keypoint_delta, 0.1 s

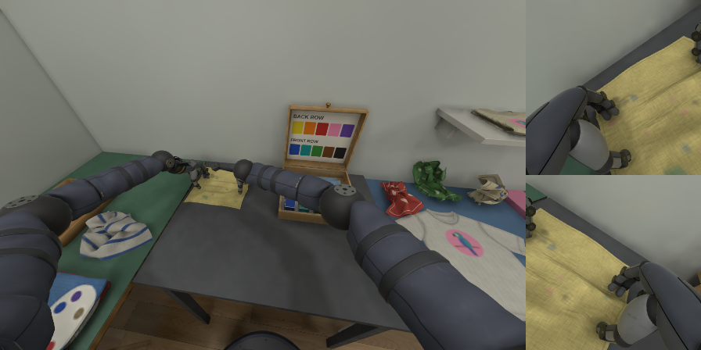R -92 556 546, -16 99 4, 12 -2 99, 48, tips 16 16 124, 23 80 125, 6 78 125, -10 40 66, -21 39 59. L -274 555 579, 16 99 -1, -23 2 -97, 53, tips 15 -13 124, 24 -80 126, 6 -81 125, -10 -40 66, -21 -40 60. Base. Head 5 42. Camera 1371, 0 67 75, 100 0 0

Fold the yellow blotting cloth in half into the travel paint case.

R501505501499500486502500511t499490500i500500500m500507501r500500500l501500500 L500505499497500492501500507t499506500i500500500m500499500r500500500l500501499 B500500500 E500500
